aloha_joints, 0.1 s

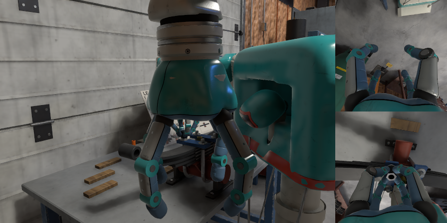R joints 79 55 -64 138 -87 92 92, 291 -163 175, 1 0 -100, -99 -13 -1, 15, tips 0 -14 123, 14 0 123, 0 15 122, -13 0 122. L joints 70 89 -50 118 -74 98 -93, 376 369 261, -1 -1 -100, -78 -63 1, 77, tips 0 45 123, 45 0 123, 0 -45 123, -45 0 123. Torso joints 436. Base. Camera 424 607 381, -11 -98 -17, -99 11 -3
[1.222, 1.552, -0.865, 2.059, -1.289, 1.713, -1.625, 0.61, 0.000, 0.045, 0.123, 0.045, 0.000, 0.123, 0.000, -0.045, 0.123, -0.045, 0.000, 0.123, 1.375, 0.963, -1.123, 2.415, -1.511, 1.609, 1.600, 0.12, 0.000, -0.014, 0.123, 0.014, 0.000, 0.123, 0.000, 0.015, 0.122, -0.013, 0.000, 0.122, 0.436, 0.000, 0.000, 0.000]

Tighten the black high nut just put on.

[1.219, 1.550, -0.867, 2.061, -1.292, 1.709, -1.625, 0.61, 0.000, 0.045, 0.123, 0.045, 0.000, 0.123, 0.000, -0.045, 0.123, -0.045, 0.000, 0.123, 1.377, 0.966, -1.126, 2.413, -1.507, 1.607, 2.108, 0.00, 0.000, 0.003, 0.114, -0.011, 0.000, 0.108, 0.000, -0.007, 0.109, 0.007, 0.000, 0.109, 0.436, 0.000, 0.000, 0.000]
